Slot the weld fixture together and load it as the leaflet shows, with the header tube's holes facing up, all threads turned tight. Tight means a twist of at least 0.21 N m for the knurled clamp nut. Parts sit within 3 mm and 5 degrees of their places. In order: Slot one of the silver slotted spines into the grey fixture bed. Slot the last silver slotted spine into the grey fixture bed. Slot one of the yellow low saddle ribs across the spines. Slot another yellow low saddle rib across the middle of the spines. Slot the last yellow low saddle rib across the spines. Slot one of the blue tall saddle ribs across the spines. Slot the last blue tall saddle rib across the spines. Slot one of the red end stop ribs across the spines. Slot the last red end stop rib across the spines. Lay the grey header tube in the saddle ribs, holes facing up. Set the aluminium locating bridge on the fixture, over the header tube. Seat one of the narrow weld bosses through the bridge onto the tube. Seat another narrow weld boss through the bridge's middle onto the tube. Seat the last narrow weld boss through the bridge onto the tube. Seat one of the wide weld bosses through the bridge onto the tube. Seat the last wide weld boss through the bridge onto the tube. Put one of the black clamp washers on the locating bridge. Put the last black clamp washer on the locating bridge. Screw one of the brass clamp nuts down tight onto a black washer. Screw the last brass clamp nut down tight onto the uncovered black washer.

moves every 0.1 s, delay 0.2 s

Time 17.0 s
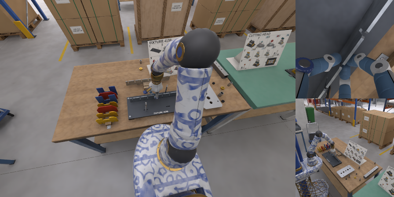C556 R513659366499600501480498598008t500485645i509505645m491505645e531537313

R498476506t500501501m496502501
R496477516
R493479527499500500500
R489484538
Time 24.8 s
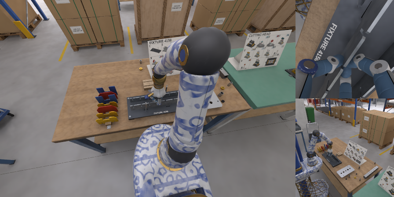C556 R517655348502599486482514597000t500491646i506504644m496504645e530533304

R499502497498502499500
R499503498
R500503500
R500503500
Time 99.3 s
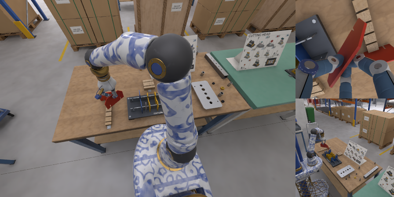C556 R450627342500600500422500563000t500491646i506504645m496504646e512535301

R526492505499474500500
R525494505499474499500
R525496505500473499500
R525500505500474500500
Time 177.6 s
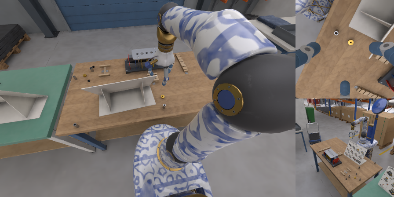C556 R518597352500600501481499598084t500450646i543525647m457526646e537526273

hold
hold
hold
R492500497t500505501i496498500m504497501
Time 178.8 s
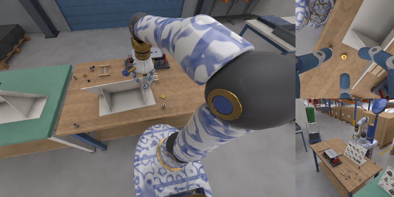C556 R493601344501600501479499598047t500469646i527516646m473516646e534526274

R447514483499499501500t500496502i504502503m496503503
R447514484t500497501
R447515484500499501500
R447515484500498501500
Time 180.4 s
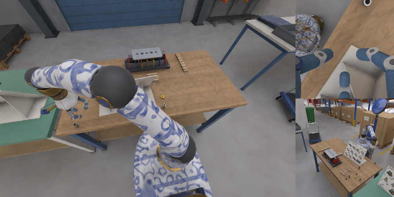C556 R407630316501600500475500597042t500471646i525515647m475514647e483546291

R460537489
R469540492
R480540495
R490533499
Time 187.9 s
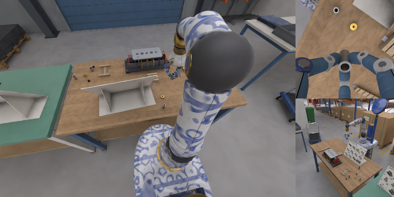C556 R538613369499600499473500596013t500485646i513507647m488507646e530529291

R501513500
hold
R500500500
hold
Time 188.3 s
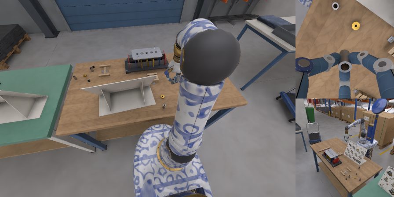C556 R540623370500600500473500596013t500485646i513507647m488507646e529530295

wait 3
B500497500
B499492500
B498488500
B498484500
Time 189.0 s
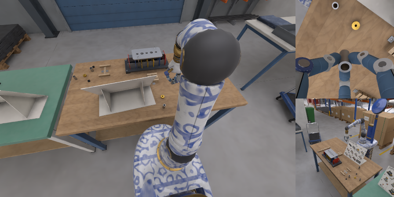C556 R540623370500600500473500596013t500485646i513507647m488507646e529530295

B498480500
B497475500
B496472500
B496468500
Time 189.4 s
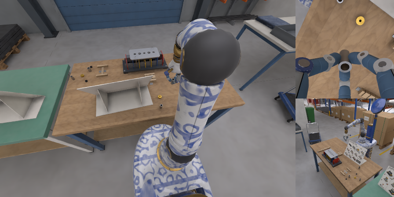C556 R540623370500600500473500596013t500485646i513507647m488507646e529530295

B496464500
B495461500
B495458500
Rt501514493i479488486m518493490 B495455500
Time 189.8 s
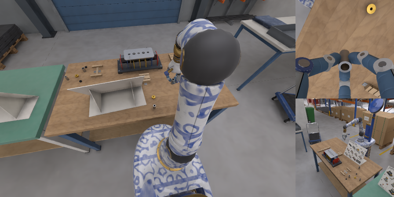C556 R540623370500600500473500596013t500485646i513507647m488507646e529530295

B494452500
B493450500
B493447500
B494445500
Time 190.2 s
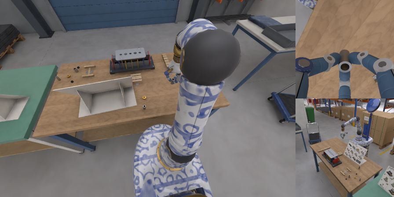C556 R540623370500600500473500596013t500485646i513507647m488507646e529530295

B494444499
B493443499
B492441500
B492440500
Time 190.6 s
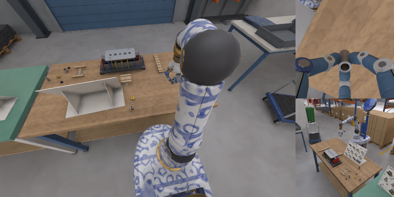C556 R540623370500600500473500596013t500485646i513507647m488507646e529530295

B493440500
B493440500
B493440500
B493440500
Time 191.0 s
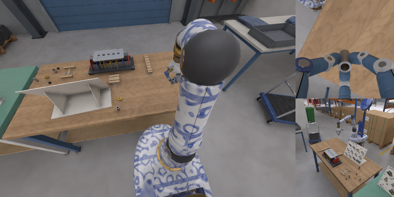C556 R540623370500600500473500596013t500485646i513507647m488507646e529530295

B493441500
B493442500
B493444500
B493445500
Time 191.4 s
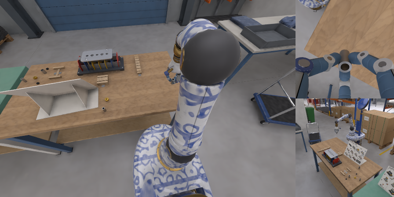C556 R540623370500600500473500596013t500485646i513507647m488507646e529530295

B493447500
B494449500
B494452500
B494455500
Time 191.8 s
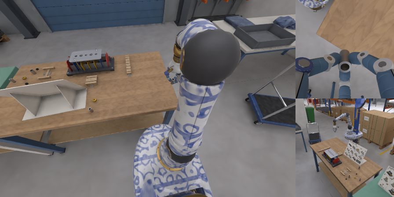C556 R540623370500600500473500596013t500485646i513507647m488507646e529530295

B495458499
Rt501514493i478488485 B495460499
B496463500
B496467500
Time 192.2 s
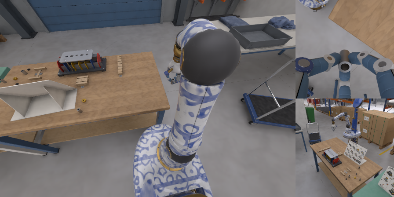C556 R540623370500600500473500596013t500485646i513507647m488507646e529530295

B496472500
B497476500
Rt501514493 B498479500
Rt501514493 B498483500
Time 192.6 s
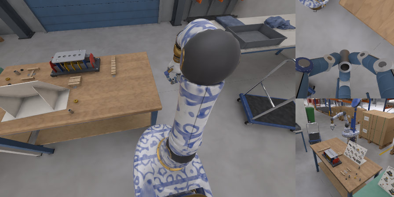C556 R540623370500600500473500596013t500485646i513507646m488507646e529530295

Rt501514493 B498487500
Rt501514493 B499491500
Rt501514493
Rt501514493 B500498502
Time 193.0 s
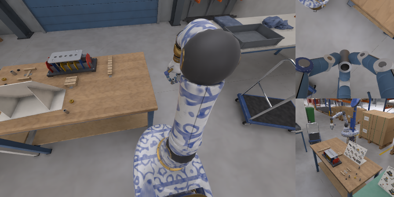C556 R540623370500600500473500596013t500485646i513507646m488507646e529530295

Rt501514493 B500496507
Rt501514493m518493490 B500491515
Rt501514493 B500486522
Rt501514493 B500482529
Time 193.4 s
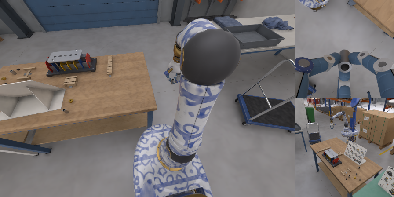C556 R540623370500600500473500596013t500485646i513507646m488507646e529530295

Rt501514493i478487485 B501478535
Rt501514493 B501473542
Rt501514493 B501469548
Rt501514493 B502466554
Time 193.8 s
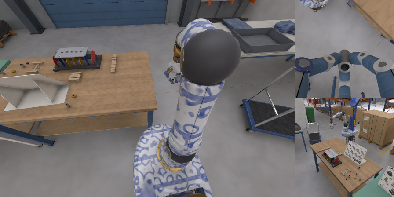C556 R540623370500600500473500596013t500485646i513507646m488507646e529530295

Rt501514493 B502462560
Rt501514493 B502459565
Rt501514493 B503456570
Rt501514493m517493490 B504453574
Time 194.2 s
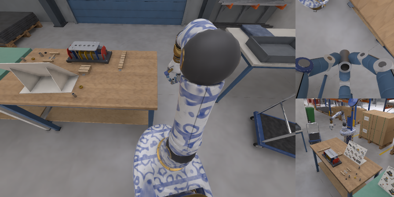C556 R540623370500600500473500596013t500485646i513507646m488507646e529530295

Rt501514493 B503450578
Rt501514493 B503448581
Rt501514493 B504447583
Rt501514493 B505446585
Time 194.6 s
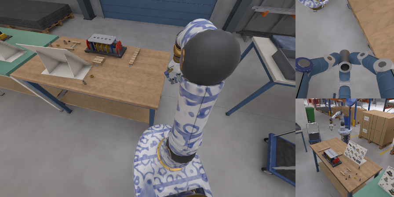C556 R540623370500600500473500596013t500485646i513507646m488507646e529530295

Rt501514493 B504445587
Rt501514493 B504444588
Rt501514493 B504444588
Rt501514493 B505444588
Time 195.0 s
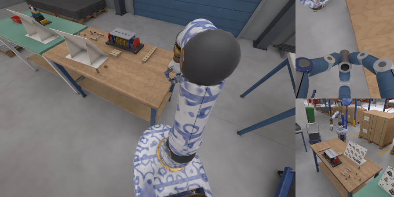C556 R540623370500600500473500596013t500485646i513507646m488507646e529530295

Rt501514493 B505445587
Rt501514493 B504445586
Rt501514493 B504447584
Rt501514493 B504448582
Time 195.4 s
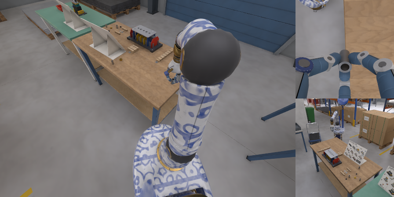C556 R540623370500600500473500596013t500485646i513507646m488507646e529530295

Rt502514493 B504450578
Rt502514493m517493491 B503453574
Rt502514493 B503456570
Rt502514493 B502458566
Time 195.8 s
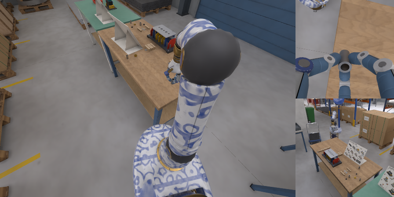C556 R540623370500600500473500596013t500485646i513507646m488507646e529530295

Rt502514493 B502461561
Rt502514493 B502465555
Rt502514493 B502469549
Rt502514493 B501473543
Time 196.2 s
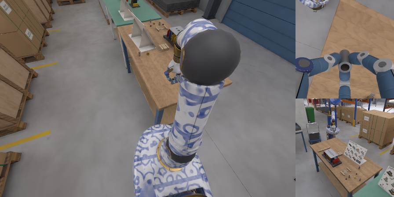C556 R540623370500600500473500596013t500485646i513508646m488507646e528530295

Rt502513493 B501477536
Rt502513493 B500481529
Rt502513493 B500485523
Rt502513493 B500490516
